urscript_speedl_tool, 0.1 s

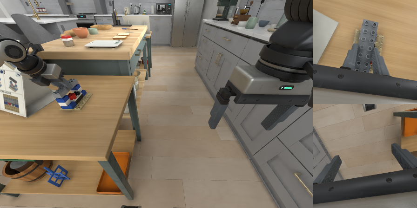R 186 193 161, 0 100 0, -100 0 3, 110. L -407 263 433, 1 86 50, 100 0 -1, 30. Base. Camera 354, 0 65 76, 100 0 0

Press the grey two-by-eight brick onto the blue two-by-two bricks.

speedl(in_tool([0.000, 0.000, 0.000, 0.00, 0.00, 0.00]), a=5) # right
rq_move(0) # right
speedl(in_tool([-0.018, -0.001, 0.029, 0.00, 0.00, 0.00]), a=5) # left
rq_move(255) # left
set_base([0.000, 0.000, 0.00])
